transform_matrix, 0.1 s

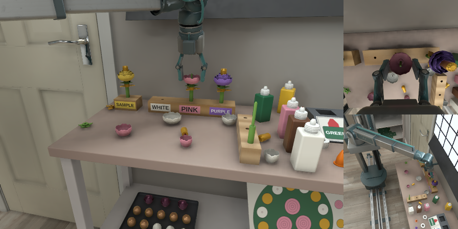R 636 649 923, 0 26 -97, 100 0 0, 56. Base. Camera 737 -37 1077, -22 90 -38, 97 23 -1
matrix: -0.002 1.000 -0.004 0.636 0.966 0.003 0.259 0.649 0.259 -0.003 -0.966 0.923; gripper: 0.056
base: 0.000 0.000 0.000

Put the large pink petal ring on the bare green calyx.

matrix: -0.010 1.000 -0.006 0.636 0.966 0.012 0.259 0.649 0.259 -0.003 -0.966 0.923; gripper: 0.066
